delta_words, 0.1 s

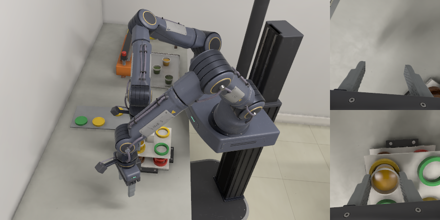R -36 849 800, 0 100 0, 1 0 100, 47. L -63 865 616, 0 100 0, -48 0 87, 66. Base. Camera 962, 5 65 76, 100 -8 0

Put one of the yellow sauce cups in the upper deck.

R near 1 tipaway 0 open 15 L right 0 B500500500
